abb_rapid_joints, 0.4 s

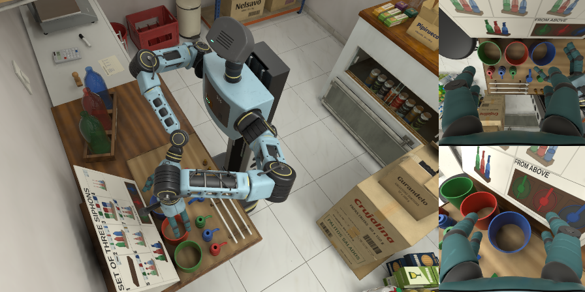R joints 111 -5 -115 102 -139 48 9, 457 202 131, 62 53 -58, 65 -76 0, 108, tips 19 -62 131, 19 62 131, -19 62 131, -19 -62 131. L joints 143 57 -126 89 116 -101 116, 465 348 289, 0 0 -100, 0 -100 0, 112, tips 19 66 131, 19 -66 131, -19 -66 131, -19 66 131. Torso joints 686. Base. Camera 544 660 1165, -31 -44 -84, -87 49 7
T_ROB_R: MoveAbsJ [110.9,-4.8,-114.6,102.0,-139.1,48.4,8.7], vmax, fine, tool0;
T_ROB_R: g_MoveTo 108.0;
T_ROB_R: Set_thumb [18.9,-61.7,130.9];
T_ROB_R: Set_index [18.6,62.5,131.3];
T_ROB_R: Set_middle [-18.6,61.9,131.2];
T_ROB_R: Set_ring [-18.6,-62.1,131.4];
T_ROB_L: MoveAbsJ [143.3,56.7,-126.1,89.0,116.4,-101.2,116.0], vmax, fine, tool0;
T_ROB_L: g_MoveTo 111.7;
T_ROB_L: Set_thumb [18.6,66.1,131.0];
T_ROB_L: Set_index [18.6,-66.1,131.0];
T_ROB_L: Set_middle [-18.6,-66.1,131.0];
T_ROB_L: Set_ring [-18.6,66.1,131.0];
Set_torso [685.5];
Set_base [0.0,0.0,0.0];

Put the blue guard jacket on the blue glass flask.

T_ROB_R: MoveAbsJ [110.2,-5.9,-114.6,100.3,-139.8,47.2,8.0], vmax, fine, tool0;
T_ROB_R: g_MoveTo 107.7;
Set_base [-0.2,-0.2,0.0];
